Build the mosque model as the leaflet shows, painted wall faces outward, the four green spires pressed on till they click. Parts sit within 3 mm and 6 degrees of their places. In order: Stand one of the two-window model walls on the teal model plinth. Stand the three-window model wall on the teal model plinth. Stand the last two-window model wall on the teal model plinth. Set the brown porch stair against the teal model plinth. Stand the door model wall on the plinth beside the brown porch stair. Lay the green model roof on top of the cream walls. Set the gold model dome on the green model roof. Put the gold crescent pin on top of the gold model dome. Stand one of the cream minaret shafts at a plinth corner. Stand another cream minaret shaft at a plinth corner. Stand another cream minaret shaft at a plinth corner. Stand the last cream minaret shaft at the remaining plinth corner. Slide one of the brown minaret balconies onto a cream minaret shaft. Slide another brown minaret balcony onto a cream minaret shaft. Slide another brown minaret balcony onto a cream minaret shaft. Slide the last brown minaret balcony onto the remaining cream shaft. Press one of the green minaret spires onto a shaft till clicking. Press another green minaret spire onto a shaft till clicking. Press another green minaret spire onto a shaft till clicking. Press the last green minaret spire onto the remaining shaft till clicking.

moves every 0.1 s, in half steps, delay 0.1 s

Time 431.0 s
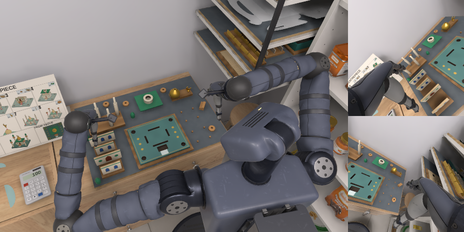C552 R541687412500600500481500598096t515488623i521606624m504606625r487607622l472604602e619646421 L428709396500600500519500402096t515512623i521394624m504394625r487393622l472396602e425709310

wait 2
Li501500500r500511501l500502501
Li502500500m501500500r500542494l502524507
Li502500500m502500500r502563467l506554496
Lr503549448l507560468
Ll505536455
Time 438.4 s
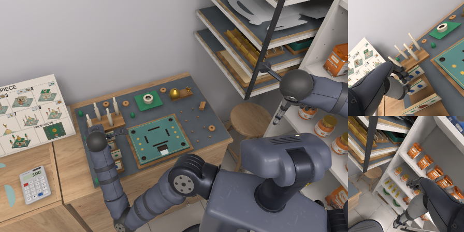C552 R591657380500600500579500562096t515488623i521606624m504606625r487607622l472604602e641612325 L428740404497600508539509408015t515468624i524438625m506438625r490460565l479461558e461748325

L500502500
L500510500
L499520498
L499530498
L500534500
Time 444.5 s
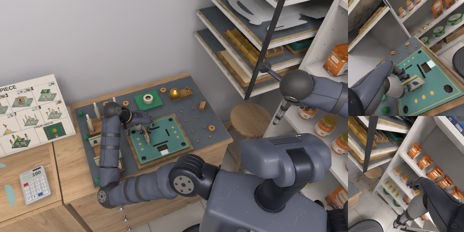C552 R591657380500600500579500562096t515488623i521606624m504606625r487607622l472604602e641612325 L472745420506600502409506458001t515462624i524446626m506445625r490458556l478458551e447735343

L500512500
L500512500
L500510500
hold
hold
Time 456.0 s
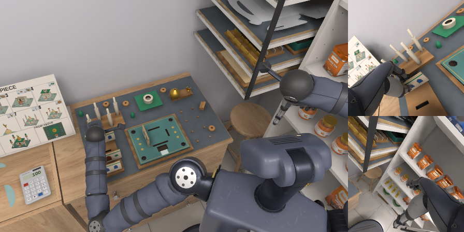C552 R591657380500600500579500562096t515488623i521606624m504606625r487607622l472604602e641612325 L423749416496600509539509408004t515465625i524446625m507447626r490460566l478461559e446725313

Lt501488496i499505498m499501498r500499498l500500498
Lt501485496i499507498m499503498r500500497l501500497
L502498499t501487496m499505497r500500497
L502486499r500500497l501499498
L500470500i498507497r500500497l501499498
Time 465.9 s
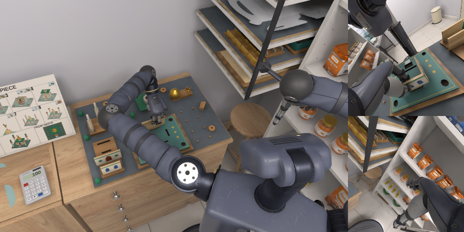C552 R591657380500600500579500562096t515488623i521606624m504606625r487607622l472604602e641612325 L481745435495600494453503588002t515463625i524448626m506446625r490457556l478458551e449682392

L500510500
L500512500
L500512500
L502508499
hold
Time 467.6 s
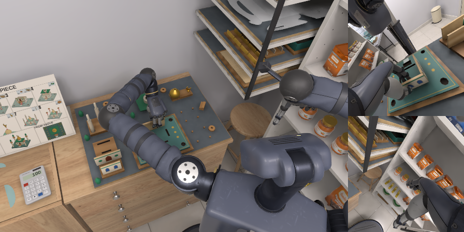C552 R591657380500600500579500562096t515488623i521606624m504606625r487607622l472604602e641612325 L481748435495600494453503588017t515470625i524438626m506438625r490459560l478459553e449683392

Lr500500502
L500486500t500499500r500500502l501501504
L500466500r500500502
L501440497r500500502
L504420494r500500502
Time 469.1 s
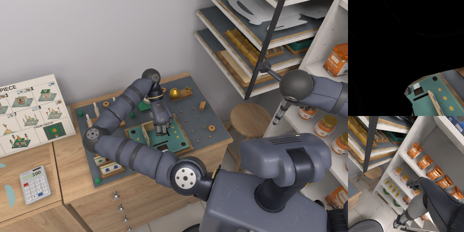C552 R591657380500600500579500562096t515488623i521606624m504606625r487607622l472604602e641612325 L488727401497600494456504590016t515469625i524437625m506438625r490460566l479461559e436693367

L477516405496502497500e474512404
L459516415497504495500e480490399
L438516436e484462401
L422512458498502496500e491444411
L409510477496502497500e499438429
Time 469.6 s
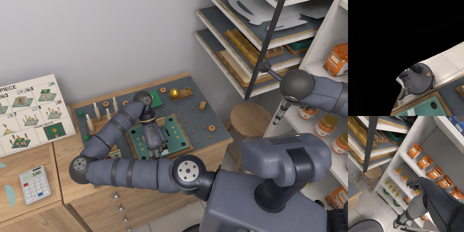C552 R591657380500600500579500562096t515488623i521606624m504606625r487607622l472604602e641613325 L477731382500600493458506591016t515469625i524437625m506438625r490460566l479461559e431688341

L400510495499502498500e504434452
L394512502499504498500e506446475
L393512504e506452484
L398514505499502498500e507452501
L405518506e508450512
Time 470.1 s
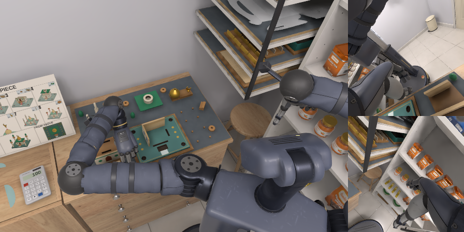C552 R591657380500600500579500562096t515488623i521606624m504606625r487607622l472604602e641612325 L447734380503600492460509591016t515469625i524437625m506438625r490460566l479461559e433673333

L434524505500502500500e508456521
L470532503e506468522
L494526501e503482516
hold
hold
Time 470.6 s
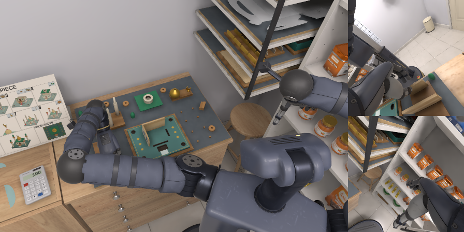C552 R591657380500600500579500562096t515488623i521606624m504606625r487607622l472604602e641612325 L438740381504600492461509592016t515469625i524437625m506438625r490460566l479461559e434666337

L500500500
hold
L500508500
L500518500
L500528500
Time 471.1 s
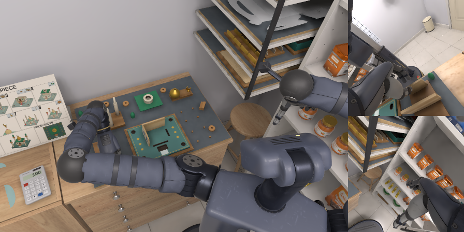C552 R591657380500600500579500562096t515488623i521606624m504606625r487607622l472604602e641612325 L438742381503600492461509592016t515469625i524437625m506438625r490460566l479461559e434667338

L500536500
L500534500
L500524500
L500512500
L502504499
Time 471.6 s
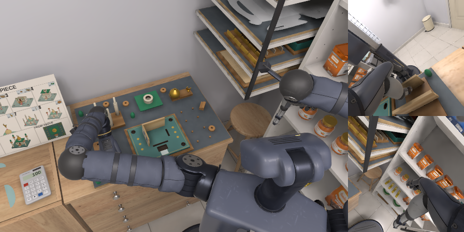C552 R591657380500600500579500562096t515488623i521606624m504606625r487607622l472604602e641612325 L438749381503600492461509592016t515469625i524437625m506438625r490460566l479461559e434668341

hold
Lt500497500i500502500m500501501
Lt500494500i500505500m500504501
Lt500494500i500506500m500505500
Lt500494500i500506500m500506500
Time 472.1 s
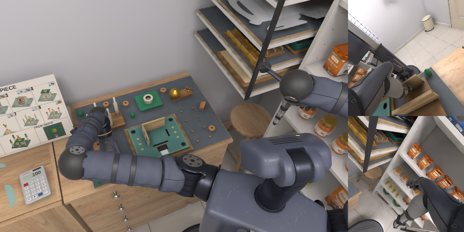C552 R591657380500600500579500562096t515488623i521606624m504606625r487607622l472604602e641612325 L438749381503600492461509592007t515464625i524442626m506441626r490460566l479461559e434668341

Lt500494500i500506500m500506500
Lt500499500m500506500
Lt501495498i499503499m500502499
Lt501489496i498504498m500503497r500500499l500499499
Lt501484495i498505498m500504497r500500497l500500497
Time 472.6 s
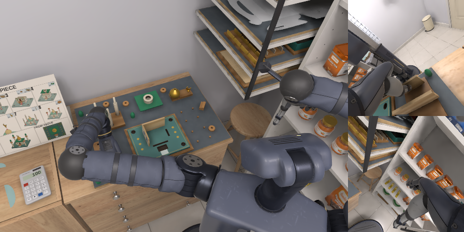C552 R591657380500600500579500562096t515488623i521606624m504606625r487607622l472604602e641612325 L438749381503600492461509592002t515462625i524445626m506445626r490460565l479461559e434668341

L500490500i499506498
L500474500t502487495m499506497r500500497l501500497
L506456499501496502500r500500497
L513442500501492502500i498507497r500500497l501499498
L535448503500484500500
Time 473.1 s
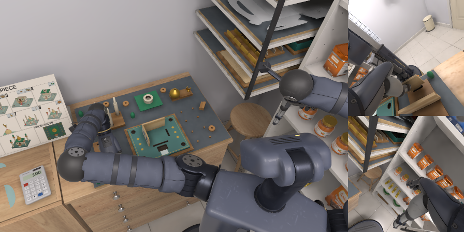C552 R591657380500600500579500562096t515488623i521606624m504606625r487607622l472604602e641612325 L440740381503600492459508591001t515461624i524445626m506445625r490460561l479460555e434666337

L558466505499472498500r500500497l500500498
L571486508499464498500
L572498512500462500500i499506498r500499498l500500498
L570502513500462500500
L569502514502462499500
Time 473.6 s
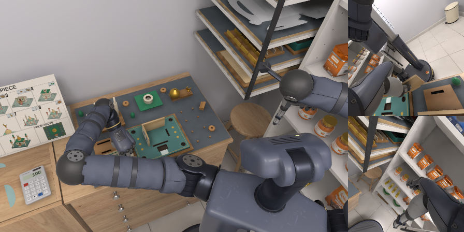C552 R591657380500600500579500562096t515488623i521606624m504606625r487607622l472604602e641612325 L459736384505600493431508571001t515461624i524445626m506445625r491459557l479460552e435665335

L568502516502462499500r499499499l500499499
L565504520501460497500
L563504525501460497500
L560504529500462500500t501488496r500499499l500499500
L557502530500462500500
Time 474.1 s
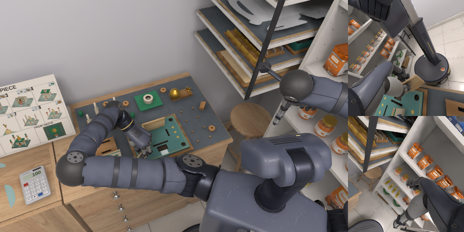C552 R591657380500600500579500562096t515488623i521606624m504606625r487607622l472604602e641612325 L476737390507600496410508543001t515461624i524445626m506445625r490458556l478459551e435665335

L552502535502462499500
L549504541502462499500
L546504545502462499500
L540502552502462499500
L535502559502462499500
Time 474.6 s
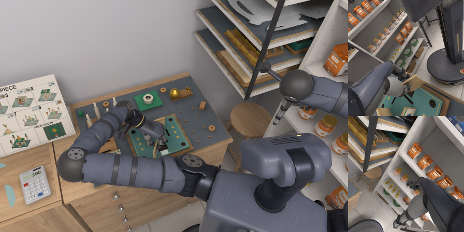C552 R591657380500600500579500562096t515488623i521606624m504606625r487607622l472604602e641612325 L488737403508600499401508509001t515461624i524445626m506445625r490458556l478458551e434666339

L528504564502462499500
L524504568502462499500
L523502571502462499500
L524502573502462499500
L522506569502464499500
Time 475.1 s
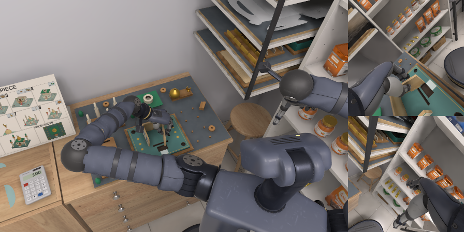C552 R591657380500600500579500562096t515488623i521606624m504606625r487607622l472604602e641612325 L495738422508600502404509474001t515461624i524445626m506445625r490458556l478458551e434669349

L519510564503466501500
L514518542501476502500
L506528517
L500524504
hold
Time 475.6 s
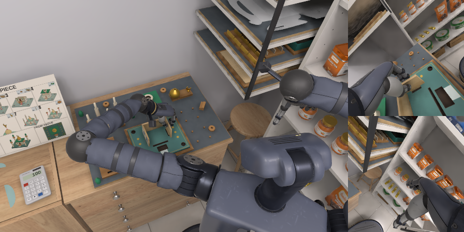C552 R591657380500600500579500562096t515488623i521606624m504606625r487607622l472604602e641612325 L497743429508600503408508461001t515461624i524445626m506445625r490458556l478458551e434671356

L499502498
hold
L500500500
hold
L499502503500498500500
L498504505500496500500
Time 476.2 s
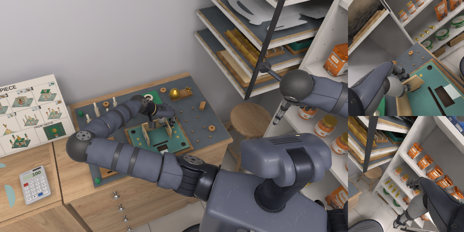C552 R591657380500600500579500562096t515488623i521606624m504606625r487607622l472604602e641612325 L497744429507600503409508460001t515461624i524445626m506445625r490458556l478458551e434671356

L498504505499496498500
L500504504
L501504502
L502506499
L501508497
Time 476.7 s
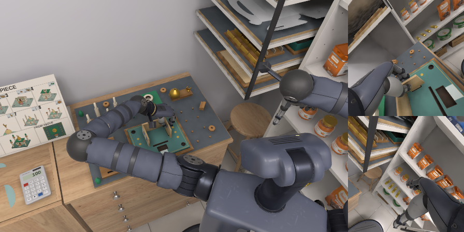C552 R591657380500600500579500562096t515488623i521606624m504606625r487607622l472604602e641612325 L497745430508600503409509459001t515461624i524445626m506445625r490458556l478458551e434672357

L502508499
L500508500
L500510500
L500510500
L500508500t502488496i498507497r500499499
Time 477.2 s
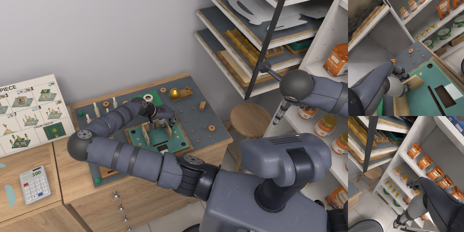C552 R591657380500600500579500562096t515488623i521606624m504606625r487607622l472604602e641612325 L497748430508600503409509459001t515461624i524445626m506445625r490458556l478458551e434672357

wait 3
Lt501492498i499504499m500503499
Lt500498500i500501500m500501500
Lt500501500i500499500m500499500
Lt500502500i500498500m500498500
Lt500503500i500496500m500496500
Lt500505500i500494500m500495500r500501501l500500501
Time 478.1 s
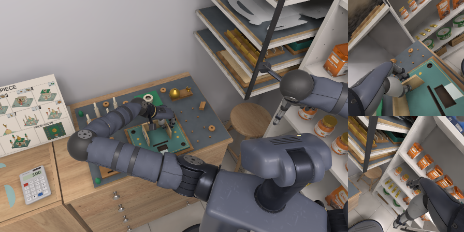C552 R591657380500600500579500562096t515488623i521606624m504606625r487607622l472604602e641612325 L497748430508600503409509459006t514464625i524443626m506443626r490457556l478458551e434672358

Lt500505500m500495500r500502504
Lr500503505l501502505
Li500498500r500501506l500501503
Lt501501500l501502504
Lr500501503l501502503
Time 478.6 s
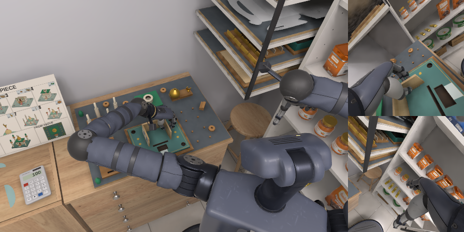C552 R591657380500600500579500562096t515488623i521606624m504606625r487607622l472604602e641612325 L497748430508600503409509459017t514469625i524437626m506437626r490460563l478460556e434672358

Lr500500502l501501503
L500494500r500500502
L500478500
L502458499t500505500i500495500m500495500r500500501l500500501
L503434501498498501500t500513500i500487500m500487500
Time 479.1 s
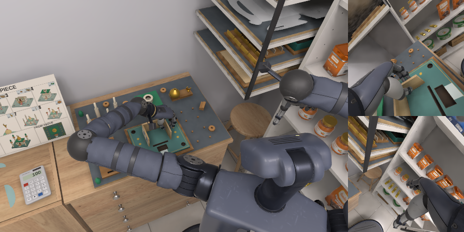C552 R591657380500600500579500562096t515488623i521606624m504606625r487607622l472604602e641612325 L497745430508600503409509459018t515470625i524437626m506437626r490460565l479461559e434671356

L505420511498496501500t500517500i500483500m500483500
L515420531498488501500
L527440551496480500500
L535482569493474499500
L541518580491468500500
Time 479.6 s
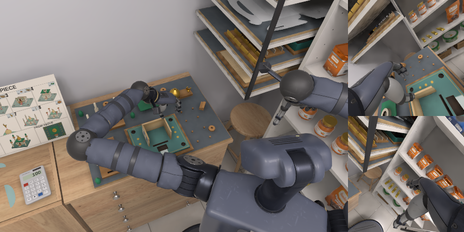C552 R591657380500600500579500562096t515488623i521606624m504606625r487607622l472604602e641612325 L501727438507600502414507449053t515487625i524419626m506419626r490460566l479461559e435673362

L548534581493466499500
L552534577495466498500
L557534568493466499500
L563534563493464499500
L570534558495464498500
